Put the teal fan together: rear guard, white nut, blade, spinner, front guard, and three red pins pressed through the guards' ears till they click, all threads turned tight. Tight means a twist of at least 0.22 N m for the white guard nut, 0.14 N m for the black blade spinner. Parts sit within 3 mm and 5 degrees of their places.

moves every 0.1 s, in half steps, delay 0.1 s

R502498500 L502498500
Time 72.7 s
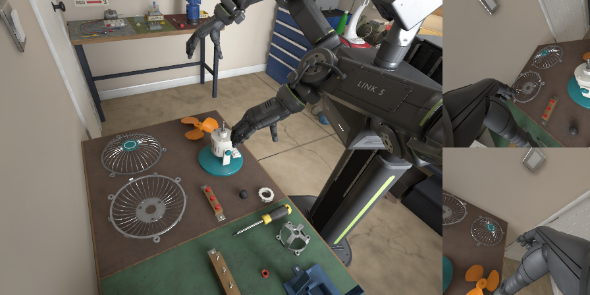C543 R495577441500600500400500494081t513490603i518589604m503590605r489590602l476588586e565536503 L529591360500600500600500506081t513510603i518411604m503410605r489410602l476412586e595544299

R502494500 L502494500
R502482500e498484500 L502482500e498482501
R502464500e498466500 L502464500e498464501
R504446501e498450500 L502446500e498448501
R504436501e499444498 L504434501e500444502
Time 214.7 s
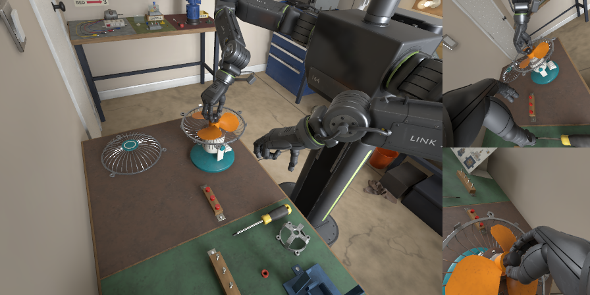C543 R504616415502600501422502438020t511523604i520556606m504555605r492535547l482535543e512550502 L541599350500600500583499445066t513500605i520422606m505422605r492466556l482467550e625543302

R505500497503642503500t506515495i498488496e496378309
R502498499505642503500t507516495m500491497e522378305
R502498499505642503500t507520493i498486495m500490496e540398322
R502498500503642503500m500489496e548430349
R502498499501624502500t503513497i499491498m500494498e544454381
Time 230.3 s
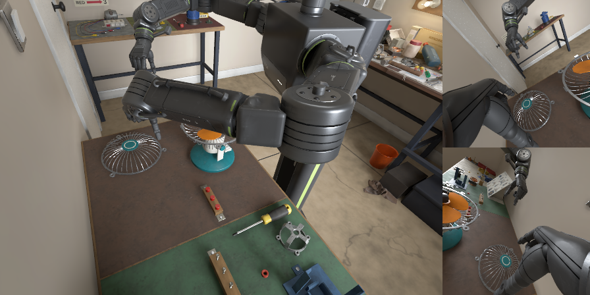C543 R443600451510598484482486403060t513490603i513587604m505536563r492534555l482533550e491553534 L459599381503598518558513420061t513511603i513411604m505463563r492466556l482467550e541550322

hold
hold
hold
hold
hold
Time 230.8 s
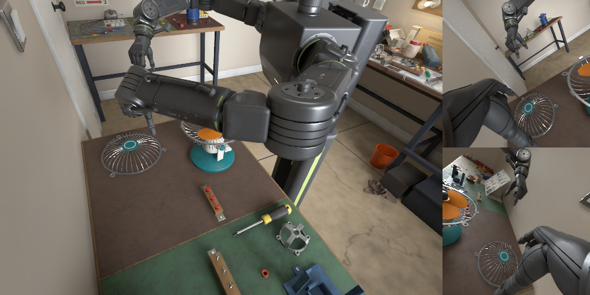C543 R443599453510598484480487403060t513490603i513587604m505536563r492534555l482533550e490553539 L457599383502598519557514419061t513511603i513411604m505463563r492466556l482467550e534550325

hold
hold
hold
hold
hold
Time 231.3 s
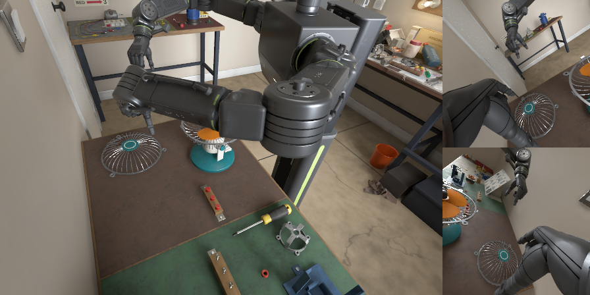C543 R442599454510598484480486403060t513490603i513587604m505536563r492534555l482533550e490553539 L456599384503598518557514419061t513511603i513411604m505463563r492466556l482467550e533550325

hold
R480522497 L480522497
R459548492 L459548492
R437584486 L437584486
R427612486 L428614484
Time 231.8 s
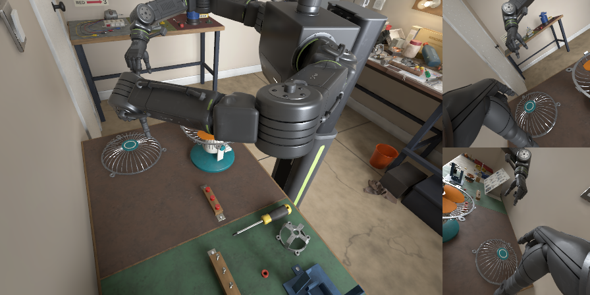C543 R438604453510598484480486403060t513490603i513587604m505536563r492534555l482533550e488555536 L452604383503598518557514419061t513511603i513411604m505463563r492466556l482467550e531552326

R433634487e464574429 L434636486e440578549
R449646491e472580429 L449646489e444584552
R468646494e481582436 L468646494e456586551
R484640498e492582442 L484640496e468586546
R494618499 L496620499e475576541
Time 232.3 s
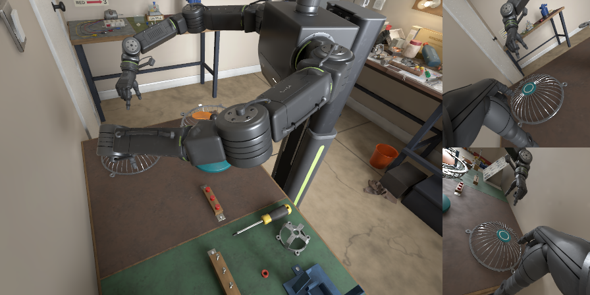C543 R425633451511598484481486403060t513490603i513587604m505536563r492534555l482533550e481570523 L440633380504598519556514419061t513511603i513411604m505463563r492466556l482467550e519568336

R500592500 L500592500
R502554500 L502554500
hold
R504504501 L504506501
hold
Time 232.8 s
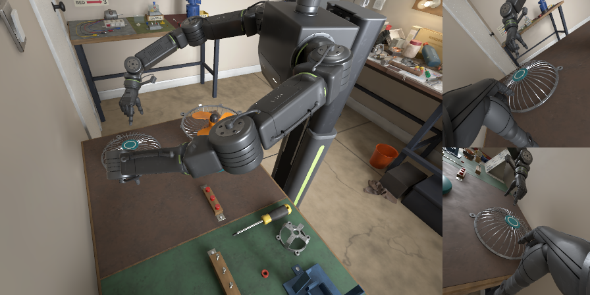C543 R424648451510598484480486403060t513490603i513587604m505536563r492534555l482533550e481581516 L439648380503598519557514419061t513511603i513411604m505463563r492466556l482467550e517579341

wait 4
R502496500
hold
hold
hold
R505510495500498500500 L501510504
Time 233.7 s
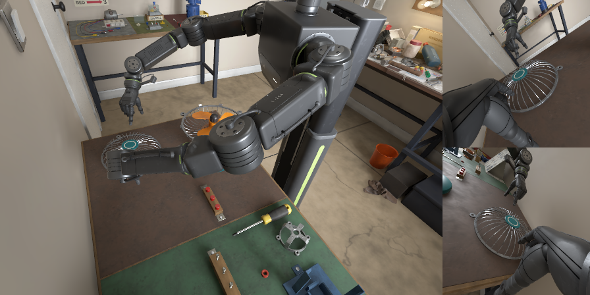C543 R425648451510598484480486403060t513490603i513587604m505536563r492534555l482533550e481581517 L439648380503598518557514419061t513511603i513411604m505463563r492466556l482467550e517579341

R507524489 L500524508500502500500
R508534485 L499534512
R506536485 L499534514
R506534485 L501532515
R508528485 L501528515
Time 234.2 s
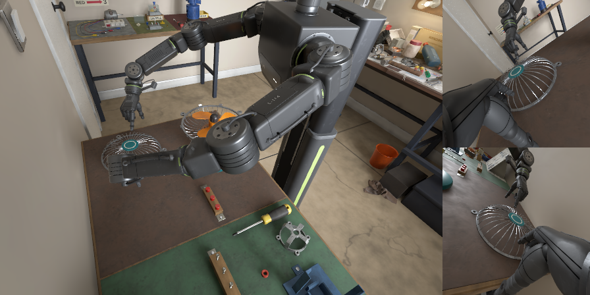C543 R425654448510598484481486403060t513490603i513587604m505536563r492534555l482533550e481584513 L439654382503598519556514418061t513511603i513411604m505463563r492466556l482467550e515583345

R508518483 L500518516
R507508481 L499508520
R507502479 L499500522
R508498477i500502499 L498498524
R507498481 L499498520
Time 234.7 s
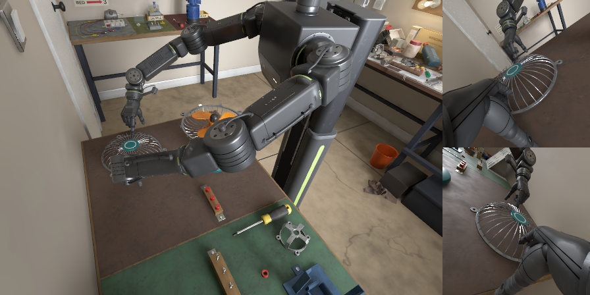C543 R426657444510598484481486403060t513490603i513587604m505536563r492534555l482533550e482587510 L438657386503598518556514418061t513511603i513411604m505463563r492466556l482467550e514586348

R506498483i500503499 L500498518
hold
Ri500506498
hold
Ri500506498 Li501497499
Ri501506498
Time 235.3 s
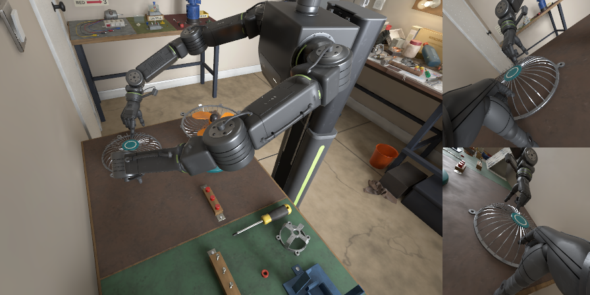C543 R427657442510598484481486403060t513489603i512587604m505536563r492534555l482533550e481587508 L438657389503598519556514418060t513511603i512413605m505463563r492466556l482467550e513586349

Li501496498
R503494497498500500500 L501496502502500500500i501495498
R503488497494500499500i501505498 L501490502506500501500
R505478497486502497500i501505498 L503480505514498501500i501494498
R505470497479502495500 L505472505520496503500
R507460496473504493500 L504462507528496503500i501495498
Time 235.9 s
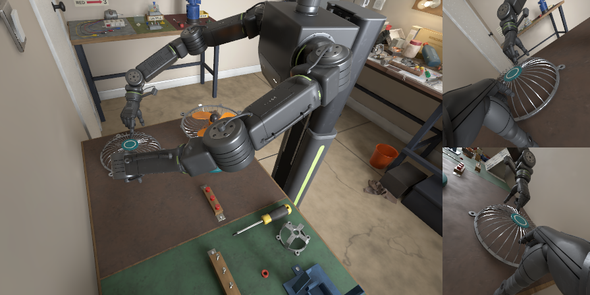C543 R427656441511598481480484403060t513489603i512588604m505536563r492534555l482533550e482588509 L437656389502598522556517419060t513511603i513413604m505463563r492466556l482467550e514586348

R508452494467506490500 L504452507532494504500i501497499e522524487
R508442494466508489500i501506498 L504442507536494503500i501499500e526530488
R507432496464508487500e517522523 L506432508538492503500i501500500e529530484
R510424494464508487500e519524523 L506424510539492501500i501501500e526524486
R510418494467508485500i502505498e519522523 L506420508537492501500i501500500e524518485
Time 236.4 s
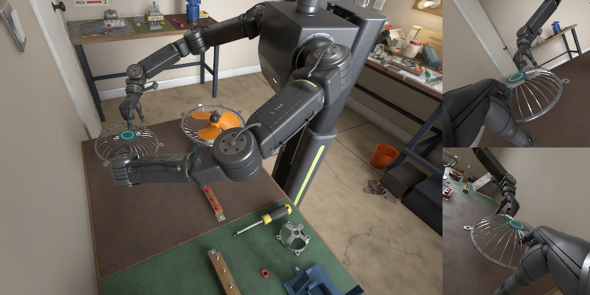C543 R428646440516590459474464410061t513489603i512589604m505536563r492534555l482533550e484590515 L438646391499590544559536428060t513511603i513414604m505463563r492466556l482467550e519590344

R507410496474506487500 L504410507529494499500i501500500
R505398497483504492500 L505400505i501500500
R505388497 L505388503508498500500i501501500
R505382497498498500500 L510382502502496500500i501500501
R516382496500494500500i500503499e488442524 L525382500502494500500i501500501
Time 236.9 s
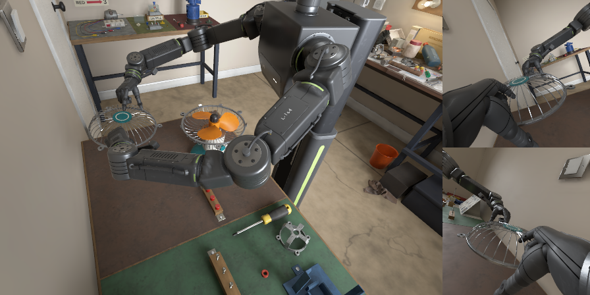C543 R428626438521580444467452419061t513489603i514591603m505536563r492534555l482533550e487590522 L438626392496580559562548438057t513511603i513419605m505463563r492466556l482467550e524589338

R533390492500490500500i500502499 L546388497500492500500i502500500
R559408488500490500500 L574408492500492500500i501500500e563446435
R581434483500490500500 L598434487500492500500i501499500e582454434
R598458479500490500500i499502499 L615458485502492499500e600464436
R605474477498490500500i499501499 L622474483502492499500i500498499e607470444
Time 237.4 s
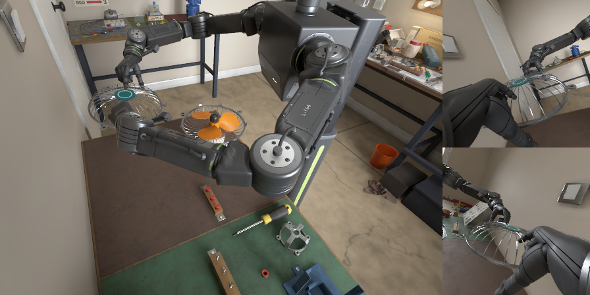C543 R436605436523581446471452417061t513489603i514591603m505536563r492534555l482533550e486579529 L448604391492581559566548442056t513511603i514421606m505463563r492466556l482467550e535578326

R600484480498490500500 L613486483502494499500e602474455
R585490482i500499500 L595492484500496500500i500497499
R561492488500494500500i500498501 L566496490
R534496494i500496502 L536498495
Ri500495502 L515498499500500498500
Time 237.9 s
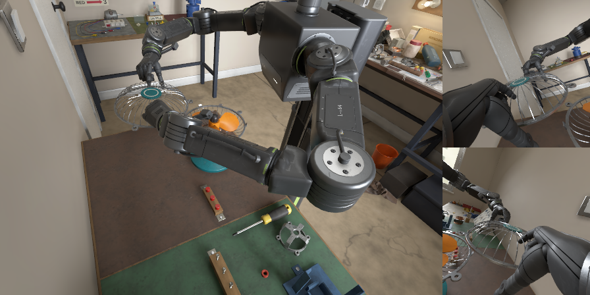C543 R456601432526580446476452416060t513489603i513588603m505536563r492534555l482533550e490577536 L470601388489580559569549446057t513511603i513420606m505463563r492466556l482467550e556572316

Ri501495502 Li500499500
Ri501496501 Li499500500
Li499501500
Ri500498500
Li500501500
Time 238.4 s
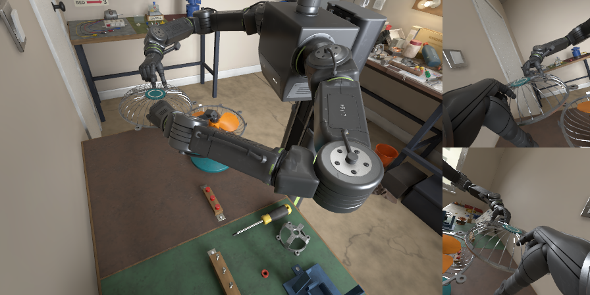C543 R457601432527580447477452415057t513490603i514581606m505536563r492534555l482533550e490577537 L472601387490580559569548446057t513511603i513419605m505463563r492466556l482467550e557571316

hold
Li500501501
Ri499499500 Li500501501
Li500502500
hold
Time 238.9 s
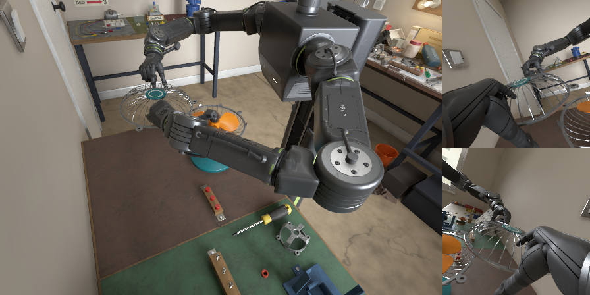C543 R457601432527580447477452415056t513489603i513580606m505536563r492534555l482533550e490577537 L472601387490580559569548446057t513511603i513420606m505463563r492466556l482467550e557571316

Li499500500
Li499499500
Ri500499501
hold
Ri500498500
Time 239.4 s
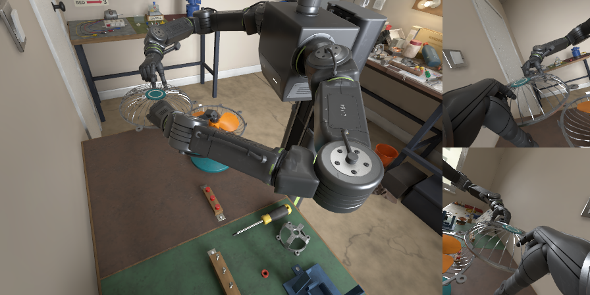C543 R457601432527580447477452415056t513490603i513580606m505536563r492534555l482533550e490577537 L472601387490580559569548446056t513511603i513420606m505463563r492466556l482467550e557571316

hold
Ri500500499
Li500499500
hold
hold
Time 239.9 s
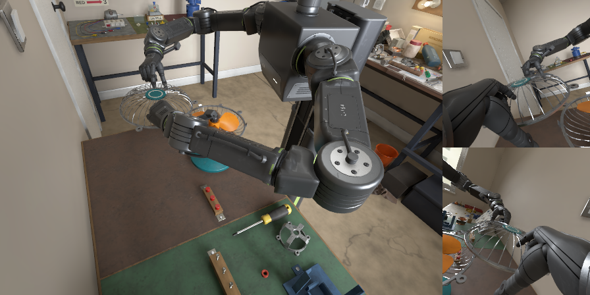C543 R457601432527580447477452415056t513490603i513579605m505536563r492534555l482533550e490577537 L472601387490580559569548446056t513511603i513420606m505463563r492466556l482467550e557571316

Ri500500501
Ri500499501
Li500499499
Li500498499
hold
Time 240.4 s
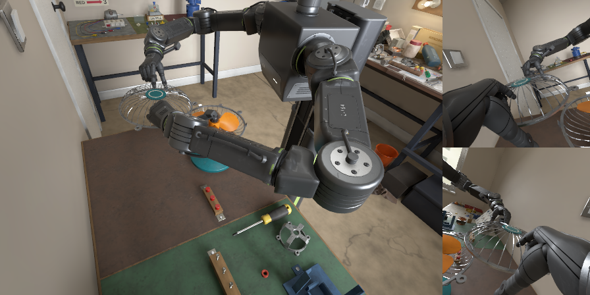C543 R457601432527580447477452415056t513489603i513579606m505536563r492534555l482533550e490577537 L472601387490580559569548446057t513511603i513420606m505463563r492466556l482467550e557571316

Ri500501500
Li499500500
Ri500502499 Li500501500
Ri500502499 Li500501501
Ri500503499 Li500501501
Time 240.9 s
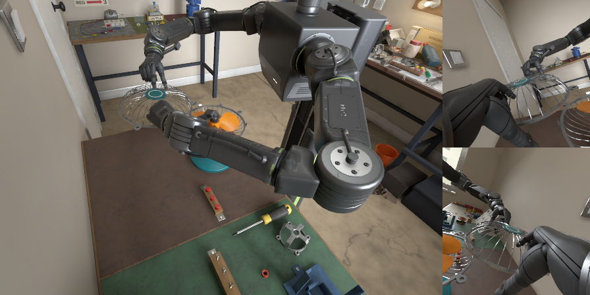C543 R457601432527580447477452415056t513490603i513579606m505536563r492534555l482533550e490577537 L472601387490580559569548446057t513511603i513419605m505463563r492466556l482467550e557571316

Li500501500
Li500501500
Li500499500
Ri500499500
hold
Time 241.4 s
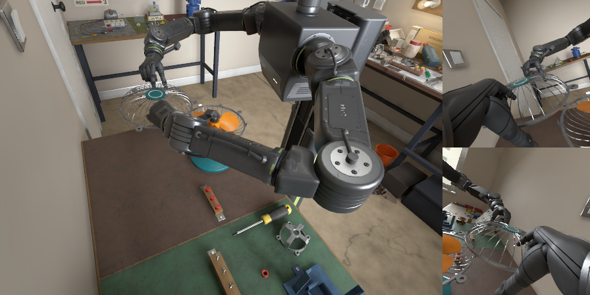C543 R457601432527580447477452415057t513490603i513582605m505536563r492534555l482533550e490577537 L472601387490580559569548446056t513511603i513421606m505463563r492466556l482467550e557571316

Li501499499
Li501498499
hold
Ri500500501 Li500497499
hold
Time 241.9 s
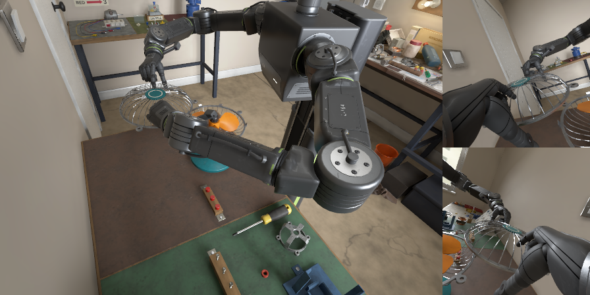C543 R457601432527580447477452415056t513490603i513580606m505536563r492534555l482533550e490577537 L472601387490580559569548446057t513511603i513420606m505463563r492466556l482467550e557571316

Ri500499500
Ri500500499 Li500500501
Ri500502499 Li500501501
Ri500504499 Li500502501
Li500501500
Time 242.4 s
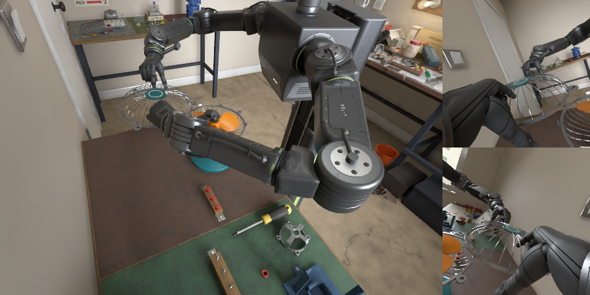C543 R457601432527580447477452415056t513490603i513580606m505536563r492534555l482533550e490577537 L472601387490580559569548446057t513511603i513419606m505463563r492466556l482467550e557571316

Ri501502500
Ri501501500 Li500498499
hold
hold
hold
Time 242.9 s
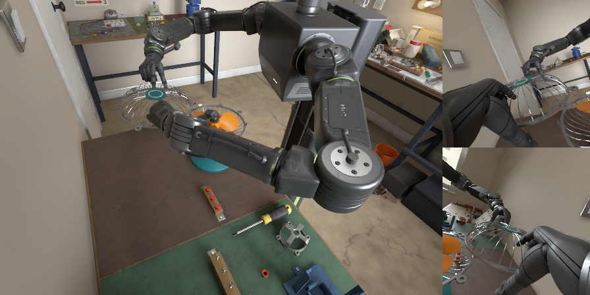C543 R457601432527580447477452415056t513490603i513581606m505536563r492534555l482533550e490577537 L472601387490580559569548446057t513511603i513420606m505463563r492466556l482467550e557571316

hold
hold
Li500499500
hold
hold
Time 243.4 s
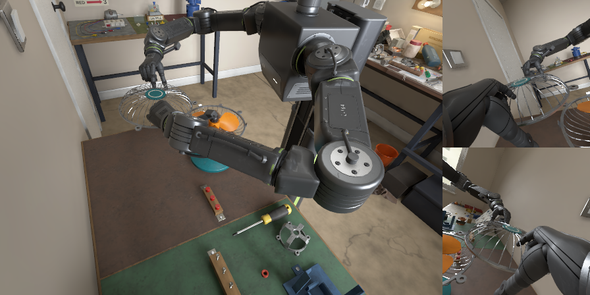C543 R457601432527580447477452415056t513490603i513581606m505536563r492534555l482533550e490577537 L472601387490580559569548446057t513511603i513420606m505463563r492466556l482467550e557571316

hold
Li501500500
hold
hold
Li500499500
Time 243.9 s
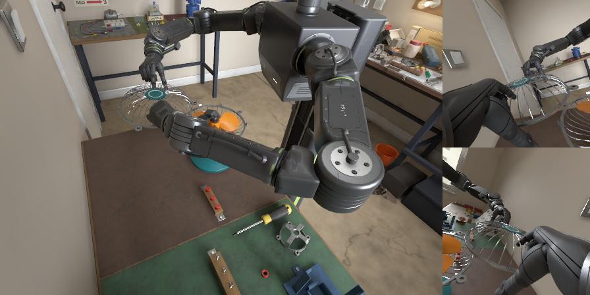C543 R457601432527580447477452415056t513490603i513581606m505536563r492534555l482533550e490577537 L472601387490580559569548446056t513511603i513420606m505463563r492466556l482467550e557571316

Ri500501500
hold
hold
hold
Ri500501499
Ri500502499 B499499501
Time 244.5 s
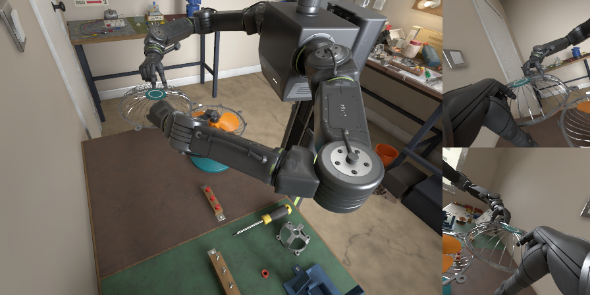C543 R457601432527580447477452415056t513490603i513581606m505536563r492534555l482533550e490577537 L472601387490580559569548446056t513511603i513420606m505463563r492466556l482467550e557571316

B498498503
B497497504
Ri500501500 B495496505
Li500498499 B494495507
Ri500499500 B494495509
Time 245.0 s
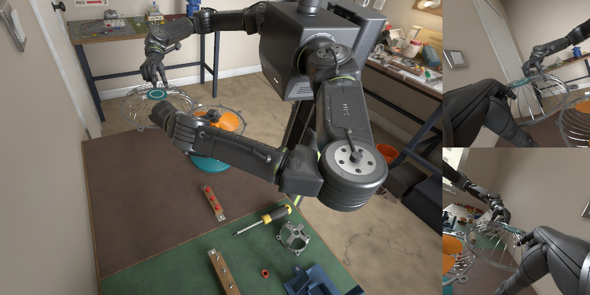C543 R458601432528580447478452415057t513490603i513582605m505536563r492534555l482533550e490577537 L473601387489580559570548447056t513511603i513420606m505463563r492466556l482467550e560571317

B493494509
Li500498500 B492494509
Li500499500 B492493510
Li501500500 B492493510
Ri501500501 B492493510
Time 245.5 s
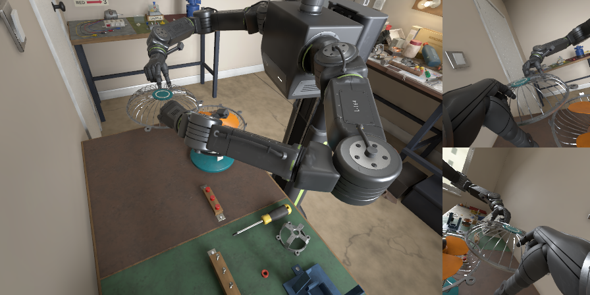C543 R462601432529580448481452414056t513490603i513580605m505536563r492534555l482533550e490577538 L478601388487580558572548449057t513511603i513419605m505463563r492466556l482467550e567571320

Ri501499501 Li501500500 B493494509
B493494509
Li500501501 B494495508
Ri500501500 B495496507
Ri500502499 B496497505
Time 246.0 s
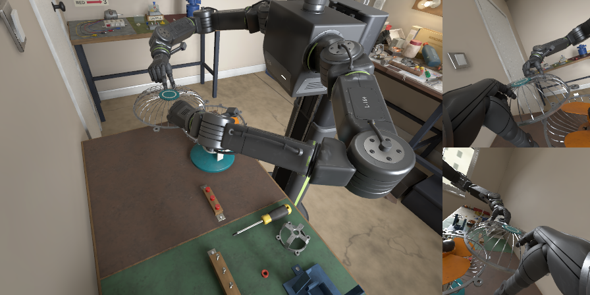C543 R466601432531580449484452414055t513490603i514579606m505536563r492534555l482533550e490577539 L483601389485580558573548452056t513511603i514420606m505463563r492466556l482467550e574572324

Ri499502499 Li499501500 B497497504
Ri499502499
Li499499499 B499499501
Li500498499 B499499501
Li500497499 B498498503
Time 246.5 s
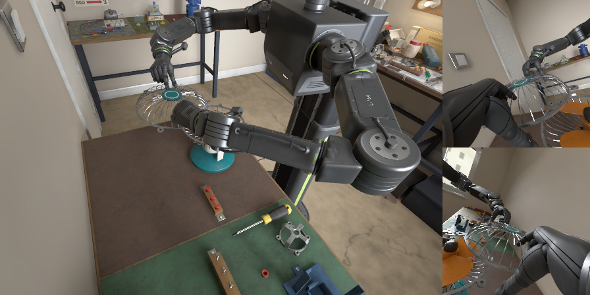C543 R467601432532580450485452414056t513490603i513581605m505536563r492534555l482533550e490577539 L485601389485580558574548453056t513511603i513422606m505463563r492466556l482467550e577572325

B496497504
B495496506
Ri501500500 Li500499500 B494496507
B494495508
Ri501499500 Li501500500 B493494509
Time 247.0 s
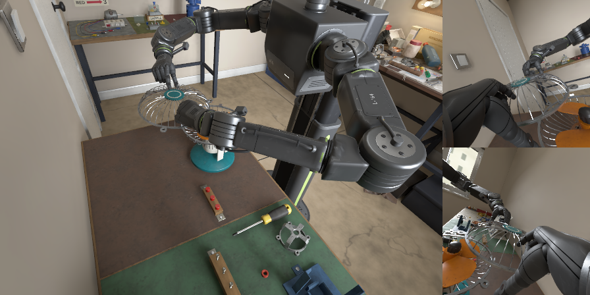C543 R469600432532580450486452413056t513490603i513581605m505536563r492534555l482533550e490577540 L488600389484580557575548454057t513511603i513420605m505463563r492466556l482467550e581571327

B492493510
Li501500500 B492493510
L503498503 B492493510
Ri500500501 Li500500501 B492493510
Li500501500 B492494510
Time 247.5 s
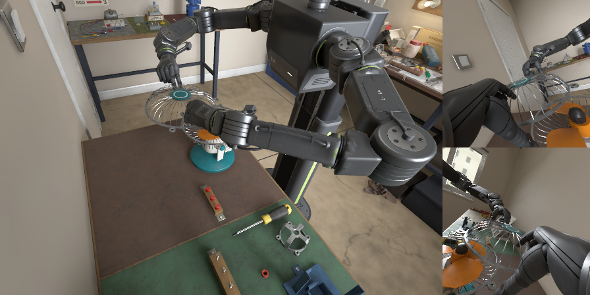C543 R473601432534580451489452413055t513490603i513579606m505536563r492534555l482533550e490577541 L493600390482580557576548457056t513511603i514421606m505463563r492466556l482467550e588571332

Ri500499500 B493495509
B494495507
Ri499500500 Li499499500 B495496506
Ri499502500 B497497505
B498498503
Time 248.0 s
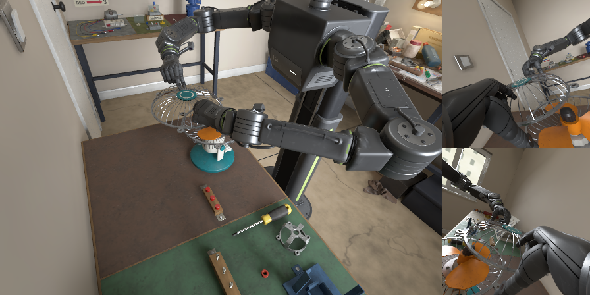C543 R476601433536580452492452413055t513490603i513579606m505536563r492534555l482533550e490577541 L498601391480580556578548459056t513511603i513421606m505463563r492466556l482467550e594572335

hold
Ri500501499 B499499501
B498499502
Ri500502499 B497498503
B496497505
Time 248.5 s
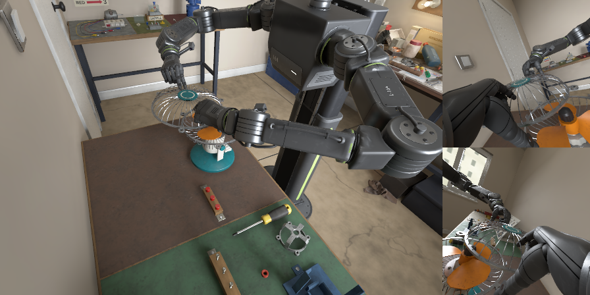C543 R477601432536580453493452413056t513490603i513580606m505536563r492534555l482533550e490577541 L499601391480580556578548460056t513511603i513421606m505463563r492466556l482467550e596572336

B495495506
Ri501500500 Li501499500 B494495507
Li501498500 B494494508
Ri501499501 B493494510
Ri500499501 B492493510
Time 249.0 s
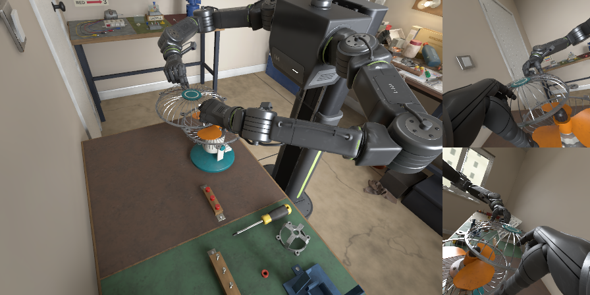C543 R479601433537580453494452413056t513490603i513581605m505536563r492534555l482533550e490577542 L502601392478580556579548461056t513511603i513421606m505463563r492466556l482467550e601571340

Li500498499 B492493510
Ri500499500 Li500498499 B492493510
Li500497499 B492494510
Ri500501500 B493494509
Ri500502499 Li500499500 B494494509
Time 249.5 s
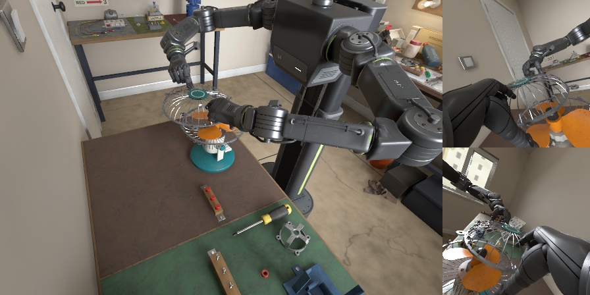C543 R483601434539580455498452412055t513490603i513578606m505536563r492534555l482533550e490577543 L508601394476580555580548464057t513511603i513419605m505463563r492466556l482467550e608572345

Ri500503499 B494495508
B494496506
B496497505
Li500499500 B497497504
hold
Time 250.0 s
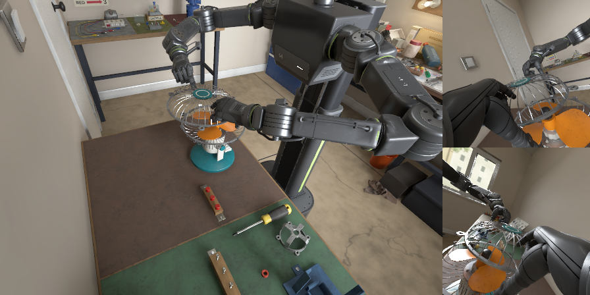C543 R486600434540580456500452412056t513490603i513580606m505536563r492534555l482533550e490577544 L512601395475580554581548467057t513511603i513419606m505463563r492466556l482467550e613572349

hold
B499499501
Ri501500500 B498498503
B496497505
Li500498499 B495496506
